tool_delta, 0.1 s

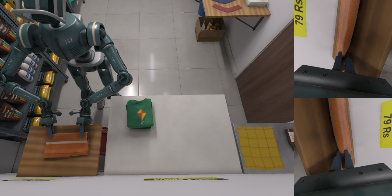R -646 1028 183, 17 41 -90, 8 -91 -40, 11. L -441 1025 186, -14 41 -90, 7 91 40, 10. Base. Camera 1182, -2 92 40, 100 2 0

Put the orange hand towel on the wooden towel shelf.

R500500500500500500521 L500500500500500500522 B500500500
